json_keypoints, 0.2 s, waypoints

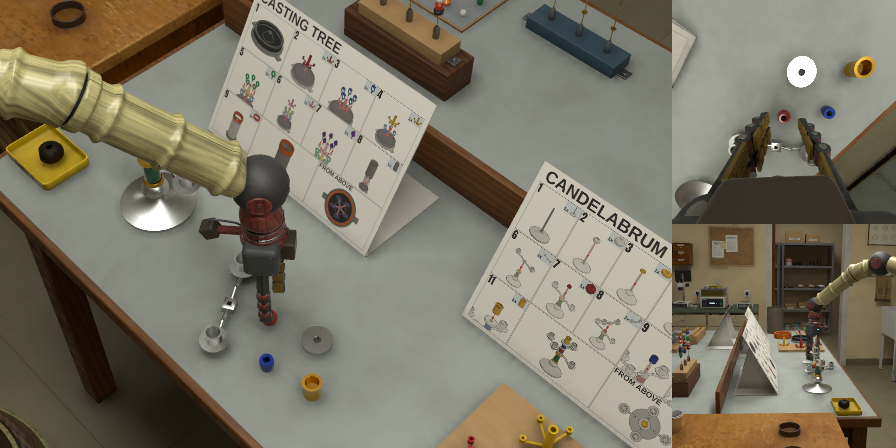R 641 -405 70, 0 1 -100, -65 -76 -1, 46. Camera 201 -1184 1382, 37 50 -78, 81 -58 1
{"arm": {"points": [640.9, -406.2, 190.4, 662.4, -380.4, 70.6, 619.7, -430.2, 70.2]}}

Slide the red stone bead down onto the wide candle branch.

{"arm": {"points": [640.7, -406.4, 176.5, 662.9, -381.1, 56.7, 619.4, -430.2, 56.2]}}
